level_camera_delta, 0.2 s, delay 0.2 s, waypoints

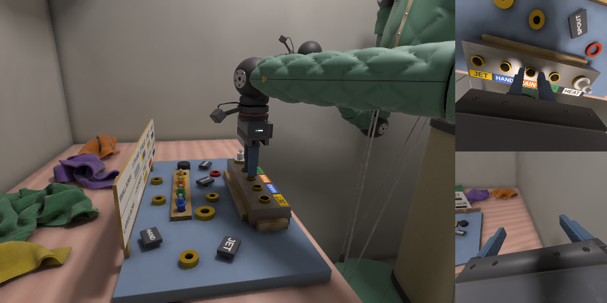R 115 23 1061, -91 37 18, 5 -34 94, 110. L 57 229 573, 0 100 -1, -17 1 99, 27. Camera 322, 0 31 95, 100 -1 0

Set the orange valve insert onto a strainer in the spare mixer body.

R500500500 L416479499500500499500
